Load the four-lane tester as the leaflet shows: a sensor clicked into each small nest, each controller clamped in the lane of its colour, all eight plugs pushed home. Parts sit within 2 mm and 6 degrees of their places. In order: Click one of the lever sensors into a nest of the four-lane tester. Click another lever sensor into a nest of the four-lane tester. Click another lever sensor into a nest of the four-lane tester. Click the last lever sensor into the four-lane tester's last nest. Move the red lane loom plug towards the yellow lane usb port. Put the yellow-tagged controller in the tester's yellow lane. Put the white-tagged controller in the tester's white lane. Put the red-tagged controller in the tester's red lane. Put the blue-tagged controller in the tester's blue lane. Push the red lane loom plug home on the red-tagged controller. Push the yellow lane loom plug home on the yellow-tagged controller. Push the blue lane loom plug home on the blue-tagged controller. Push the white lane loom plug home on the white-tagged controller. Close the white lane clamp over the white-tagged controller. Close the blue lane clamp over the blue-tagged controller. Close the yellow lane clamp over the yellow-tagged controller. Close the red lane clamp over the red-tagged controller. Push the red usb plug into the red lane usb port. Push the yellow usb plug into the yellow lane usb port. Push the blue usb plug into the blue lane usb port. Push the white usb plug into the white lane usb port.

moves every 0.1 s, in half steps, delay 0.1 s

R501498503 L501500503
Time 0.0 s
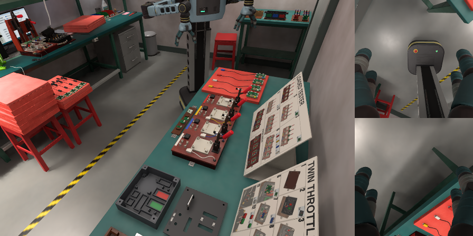C539 R511630612500600500597500524112t519434631i519566631m481566631r481434631e448586654 L616615627500600500403500476111t519566631i519434631m481434631r481566631e666570683

R501494503 L501494503
R501480503e501482498 L501480503e499482497
R499462502e501462498 L499460502e499462497
R499444502e501446498 L499444502e499444497
R500432504e501438498 L500434504e498438499
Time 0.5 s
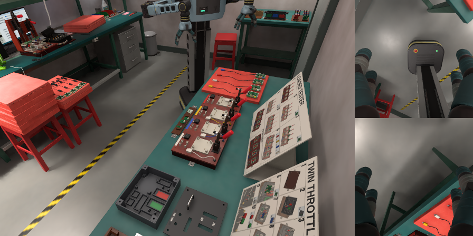C539 R511627612500600500597500524112t519434631i519566631m481566631r481434631e448582654 L616611627500600500403500476111t519566631i519434631m481434631r481566631e666565683

R501430503e503442497 L500432504e498440499
R501436503e503444497 L501436503e498442499
R501448503e503448499 L501448503e499448497
R501466503e501458498 L501466503e501462498
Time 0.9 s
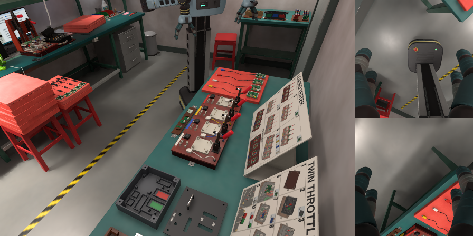C539 R511618612500600500597500524112t519434631i519566631m481566631r481434631e448575654 L616602627500600500403500476111t519566631i519434631m481434631r481566631e666558684

L501484503e499476497
Le499494497
hold
hold
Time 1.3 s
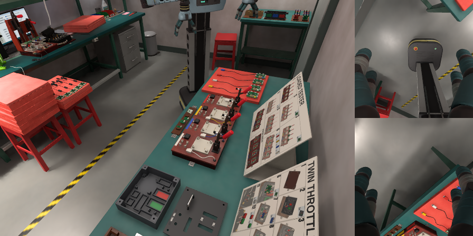C539 R512614612500600500597500524112t519434631i519566631m481566631r481434631e448570654 L616598627500600500403500476111t519566631i519434631m481434631r481566631e666553683

hold
hold
B501499500
B503495501
B507491503
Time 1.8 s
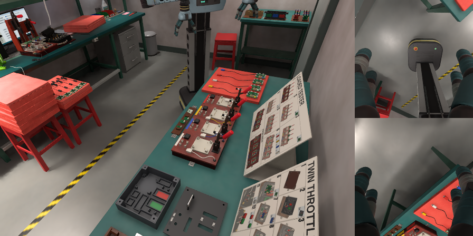C539 R511613612500600500597500524112t519434631i519566631m481566631r481434631e448570654 L616598627500600500403500476111t519566631i519434631m481434631r481566631e666553683

B510487505
B513483506
B516479506
R497500501 B519475507
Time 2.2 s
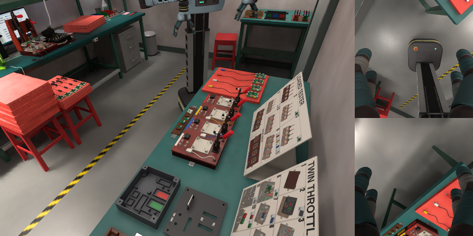C539 R509613606500600500597500525112t519434631i519566631m481566631r481434631e445570647 L613598623500600500403500475111t519566631i519434631m481434631r481566631e663553680

B521471509
B524467511
B527464511
B530461512
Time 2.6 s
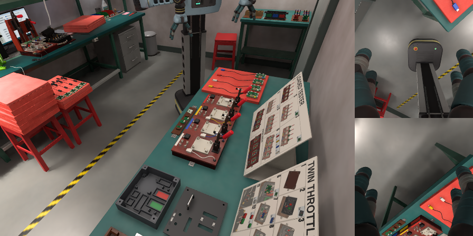C539 R502613592500600500596500528112t519434631i519566631m481566631r481434631e436570628 L606598612500600500404500472111t519566631i519434631m481434631r481566631e652553668

B532458513
B535455514
B537452515
B538450516
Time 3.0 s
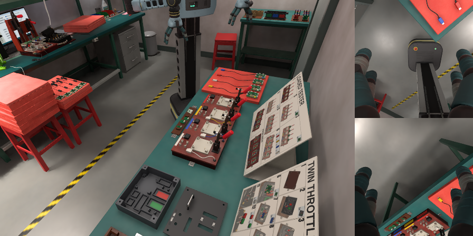C539 R494614575500600500595500531112t519434631i519566631m481566631r481434631e428570612 L597598598500600500405500469111t519566631i519434631m481434631r481566631e643553658

B540448517
B542446517
B543443518
B544442518
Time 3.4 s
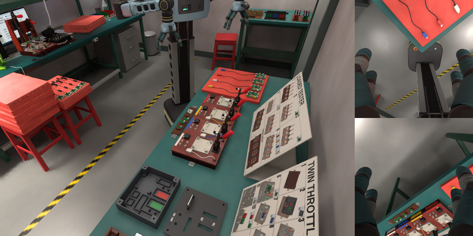C539 R484613547500600500593500536112t519434631i519566631m481566631r481434631e414570577 L585598576500600500407500464111t519566631i519434631m481434631r481566631e626553636

B546441519
B547440519
B547439519
B547439519
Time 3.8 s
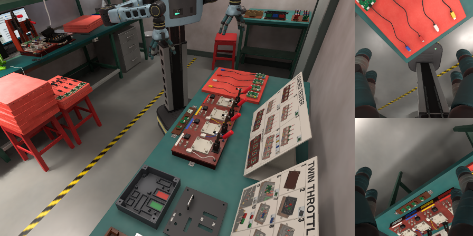C539 R475614522500600500591500541112t519434631i519566631m481566631r481434631e406570552 L575598556500600500409500459111t519566631i519434631m481434631r481566631e615553620

B547438520
B547438520
B547439519
B547440519
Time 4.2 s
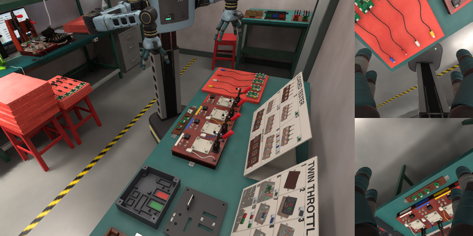C539 R466614489500600500589500546112t519434631i519566631m481566631r481434631e394570510 L564598529500600500411500454111t519566631i519434631m481434631r481566631e598553593

B546440519
B545441519
B544443518
B542445517
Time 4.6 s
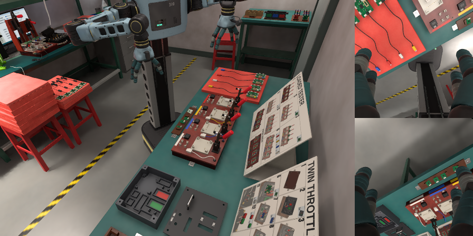C539 R460614459500600500586500551112t519434631i519566631m481566631r481434631e387570477 L556598505500600500414500449111t519566631i519434631m481434631r481566631e586553571

B541446517
B539448516
B537451515
B535454515
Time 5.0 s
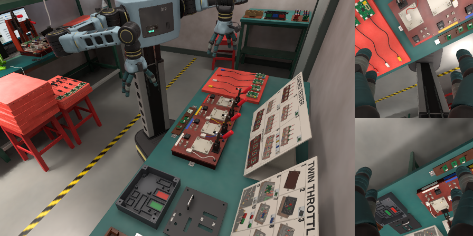C539 R457614436500600500584500555112t519434631i519566631m481566631r481434631e383570455 L550598486500600500416500445111t519566631i519434631m481434631r481566631e579553556

B534457514
B531459513
B528462512
B526466511
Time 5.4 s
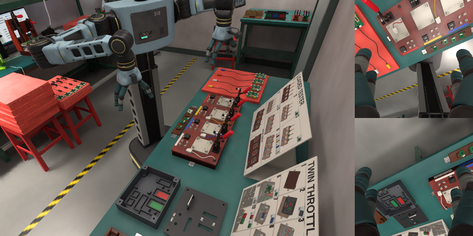C539 R454614412500600500581500559112t519434631i519566631m481566631r481434631e379570425 L545598465500600500419500441111t519566631i519434631m481434631r481566631e570553535

B523470509
B520473508
B517477507
B515481506
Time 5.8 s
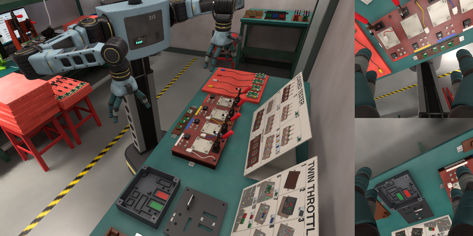C539 R453614399500600500580500561112t519434631i519566631m481566631r481434631e378570412 L543598454500600501420500440111t519566631i519434631m481434631r481566631e567553527

B511485505
B508489504
B505493502
hold
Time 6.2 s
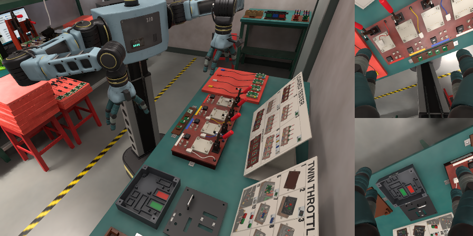C539 R453614391500600500579500562112t519434631i519566631m481566631r481434631e378570403 L541598448500600501421500438111t519566631i519434631m481434631r481566631e564553521

hold
hold
L498500504
L487506499500502506500
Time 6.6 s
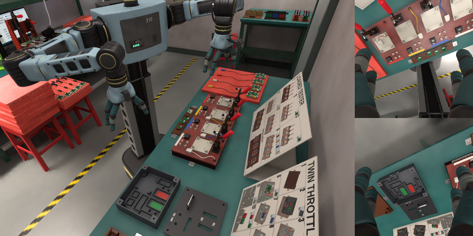C539 R452613390500600500579500562112t519434631i519566631m481566631r481434631e377570402 L541598447500600500421500438111t519566631i519434631m481434631r481566631e564553520

L468514498497506518500e502508501
L443522496493512532500e503512503
L417528496489516547500e505516509
L390530494484516565500e506522511
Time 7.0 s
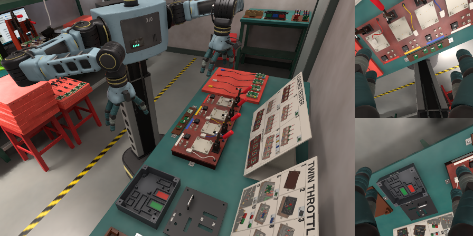C539 R453614390500600500579500562112t519434631i519566631m481566631r481434631e378570402 L536600446490599499419491441111t519566631i519434631m481434631r481566631e564555520

L365522492480514580500e508528516
L350506486476506596500e509536519
L344484479471494607500e511542526
L356460467470476615500e510548528
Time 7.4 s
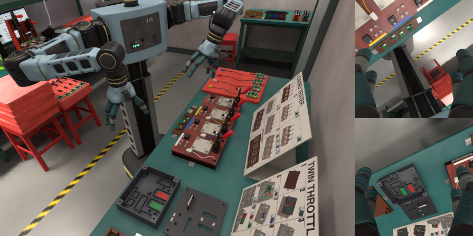C539 R453614390500600500579500562112t519434631i519566631m481566631r481434631e378570402 L517604445455589493424458449111t519566631i519434631m481434631r481566631e565558522

Re503502499 L382440450473454619500e511550532
L424428428480430617500e510548534
L474428405497406613500e506548533
L526440390519386607500e504540528
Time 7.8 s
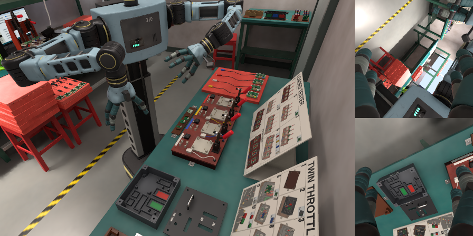C539 R453614390500600500579500562112t519434631i519566631m481566631r481434631e378570402 L494593435414538465483416449111t519566631i519434631m481434631r481566631e567566527

L566460387548376604500e502538522
L590484396573374606500e501528513
L596504418593378611500e498522499
L588526449605384619500
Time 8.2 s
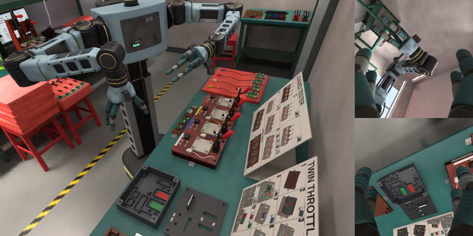C539 R453614390500600500579500562112t519434631i519566631m481566631r481434631e378570402 L503585416441510420563444446111t519566631i519434631m481434631r481566631e567570529

L566548486613390620500
L541566527616396617500
L513576568619400605500e496500472
L492580605619408590500
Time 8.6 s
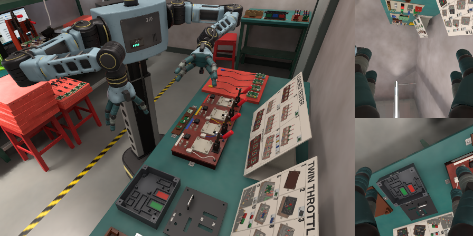C539 R453614390500600500579500562112t519434631i519566631m481566631r481434631e378570402 L515593412479538410596524488111t519566631i519434631m481434631r481566631e567571527

L474576636617416574500
L468562658612424554500e494492472
L468546668604434536500e494494474
L474528669598444520500e494498474
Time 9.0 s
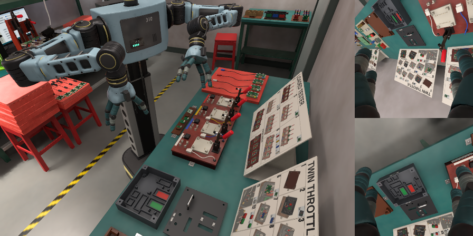C539 R452614390500600500579500562112t519434631i519566631m481566631r481434631e378570402 L512605433490580441571547552111t519566631i519434631m481434631r481566631e566570524

L482512661588454508500e495498476
L488500644575464501500e494494478
L495492623561472495500e496498483
Re503496499 L500488600549480492500e494498482
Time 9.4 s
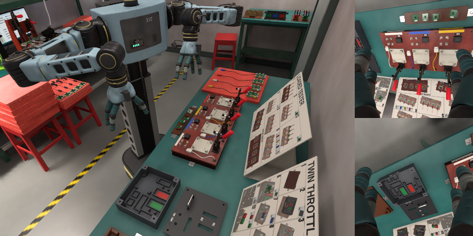C539 R452614390500600500579500562112t519434631i519566631m481566631r481434631e378570402 L509608458495598480551519584111t519566631i519434631m481434631r481566631e566569521

L503488572536488491500
L503492545
L501496524512496496500
hold
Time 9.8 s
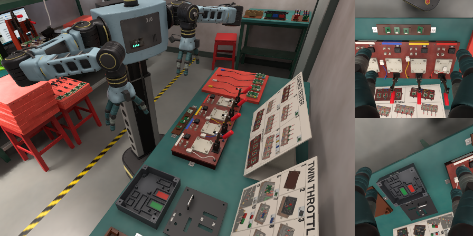C539 R453614390500600500579500562112t519434631i519566631m481566631r481434631e378570402 L510607470499600498546502589111t519566631i519434631m481434631r481566631e565569520

hold
hold
hold
hold
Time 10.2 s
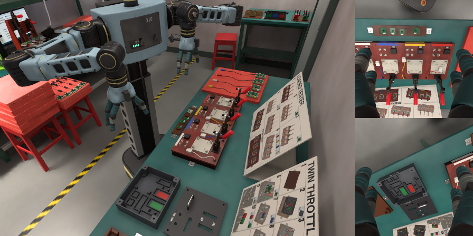C539 R453614390500600500579500562112t519434631i519566631m481566631r481434631e378569402 L510607471500600500545500589111t519566631i519434631m481434631r481566631e565569520

hold
L498498504
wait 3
R494498500 L499510502498500499500t500491500i500510500m500510500r500491500
R489498495 L499522502499500497500t500488500i500512500m500512500r500488500
R484498491 L499540502498500495500t500489500i500511500m500511500r500489500
R479500487 L499552502497500492500t500489500i500511500m500511500r500489500
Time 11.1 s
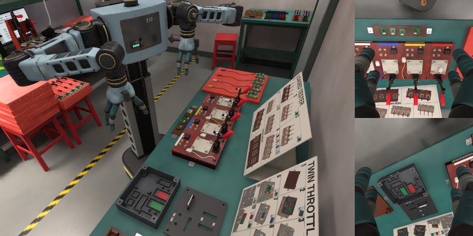C539 R452614390500600500579500562112t519434631i519566631m481566631r481434631e377569402 L510608470500600500545500589101t519558632i519441632m481441632r481559632e565569520

R475500483 L501566503495500491500t500489500i500511500m500511500r500489500
R472498480 L501574503494500489500t500489500i500511500m500511500r500489500
R467498476 L501582503494500489500t500489500i500511500m500511500r500489500
R463498474 L498584504494500489500t500489500i500511500m500511500r500489500
